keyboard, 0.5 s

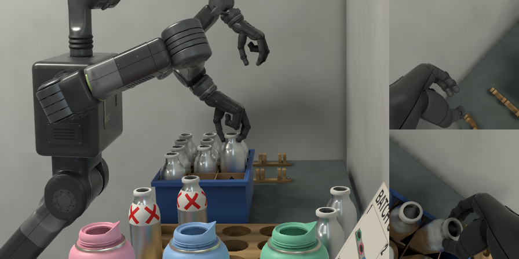R 85 401 1751, 3 100 -3, 99 -3 -14, 30, tips 15 21 124, 23 67 125, 6 66 125, -10 43 56, -22 42 51. L 178 231 2109, 0 100 0, -92 0 39, 26, tips 15 -27 124, 21 -68 126, 4 -67 125, -9 -33 67, -20 -33 62. Base. Camera 1384, -1 21 98, 100 5 0

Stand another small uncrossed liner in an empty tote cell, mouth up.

R> f28 x15 L> x1
